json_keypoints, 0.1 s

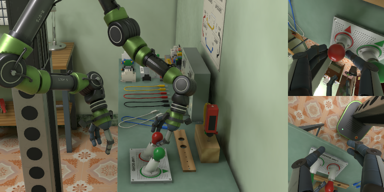R 161 -244 115, 0 0 -100, -57 82 0, 56, tips 0 -37 145, 12 36 146, -12 36 147. L 374 -161 103, -46 29 -84, 11 -92 -38, 48, tips 0 33 146, 12 -31 146, -12 -32 147. Base. Camera 239 -1514 906, 5 91 -42, 100 -5 1
{"right": {"points": [161.3, -243.5, 234.9, 182.7, -274.7, 114.9, 139.5, -212.5, 114.9], "thumb": [0.0, -37.0, 145.5], "index": [11.5, 35.5, 146.4], "middle": [-11.5, 36.1, 146.5]}, "left": {"points": [429.5, -196.2, 203.5, 378.0, -192.6, 90.0, 370.4, -130.3, 115.7], "thumb": [0.0, 33.3, 145.9], "index": [11.5, -31.4, 146.3], "middle": [-11.5, -31.9, 146.8]}, "base": [0.0, 0.0, 0.000]}

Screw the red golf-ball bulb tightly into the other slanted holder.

{"right": {"points": [161.4, -243.4, 234.8, 182.9, -275.0, 114.9, 139.4, -212.3, 114.8], "thumb": [0.0, -37.4, 145.4], "index": [11.5, 35.5, 146.1], "middle": [-11.5, 36.4, 146.7]}, "left": {"points": [429.6, -196.9, 203.9, 377.8, -190.2, 91.6, 371.1, -133.8, 114.8], "thumb": [0.0, 28.2, 145.9], "index": [11.5, -27.4, 147.3], "middle": [-11.5, -26.9, 146.8]}, "base": [-0.1, -0.1, 0.000]}
